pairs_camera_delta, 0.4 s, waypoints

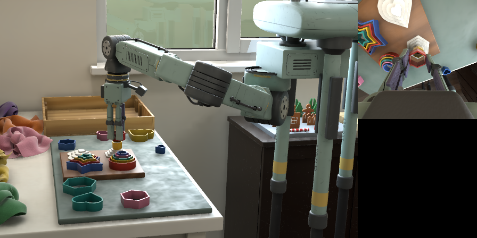R -176 36 1671, -2 97 24, 27 -23 94, 38. Base. Camera 547, 2 -97 -24

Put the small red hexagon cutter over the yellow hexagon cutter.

position x=-4 y=+0 z=+4 rotation rx=+0.1 ry=+0.1 rz=+0.5 grip=-6 | base forward=-1 left=+0 turn_left=+0.0
